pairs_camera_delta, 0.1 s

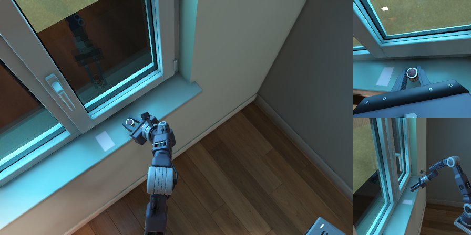R -194 19 1235, -63 -22 74, 62 -72 31, 30. Camera 1198, 0 -39 -92

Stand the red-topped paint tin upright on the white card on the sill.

position x=-47 y=+22 z=-14 rotation rx=+0.0 ry=-2.7 rz=-6.4 grip=-30
